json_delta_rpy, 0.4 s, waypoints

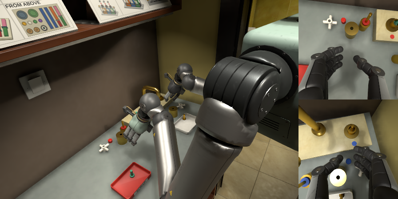R 648 -72 83, 51 3 -86, 14 -99 5, 26, tips 0 -22 145, 23 22 146, 0 21 147, -23 23 146. L 497 267 93, 45 13 -88, 28 -96 0, 26, tips 0 22 145, 23 -22 147, 0 -21 147, -23 -22 147. Base. Camera -93 556 664, 72 -47 -51, -59 -80 -9

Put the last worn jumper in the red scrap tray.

{"right": {"position": {"x": -85.5, "y": 11.1, "z": 0.1}, "rotation": {"roll": 1.3, "pitch": 0.5, "yaw": -0.2}, "thumb": {"thumb_x": 0.0, "thumb_y": -0.2, "thumb_z": 0.0}, "index": {"index_x": 0.0, "index_y": -1.1, "index_z": 0.0}, "middle": {"middle_x": 0.0, "middle_y": -0.1, "middle_z": 0.1}, "ring": {"ring_x": 0.0, "ring_y": -1.6, "ring_z": 0.0}}, "left": {"position": {"x": 117.0, "y": -84.4, "z": 2.9}, "rotation": {"roll": 0.0, "pitch": -1.0, "yaw": -12.7}, "thumb": {"thumb_x": 0.0, "thumb_y": 0.2, "thumb_z": -0.1}, "index": {"index_x": 0.0, "index_y": -0.2, "index_z": 0.2}, "middle": {"middle_x": 0.0, "middle_y": 0.1, "middle_z": 0.1}, "ring": {"ring_x": 0.0, "ring_y": 0.6, "ring_z": 0.0}}}
